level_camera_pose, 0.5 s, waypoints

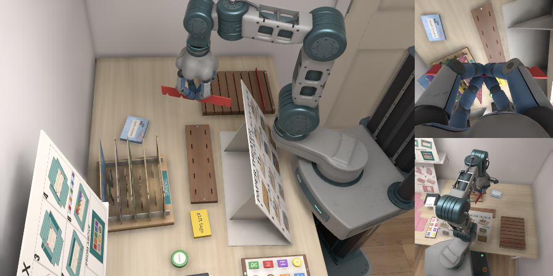R 30 910 825, 1 100 0, 52 0 -86, 3, tips 0 -11 157, 11 0 157, 0 11 156, -11 0 157. Base. Camera 2017, 6 80 59, 100 -7 0
R508727456501600500552500414003t500500500i500500500m500500500r500500500 B500500500

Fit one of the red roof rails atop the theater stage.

R481740416499600500579501438000t500520488i474499482m499474482r528499480
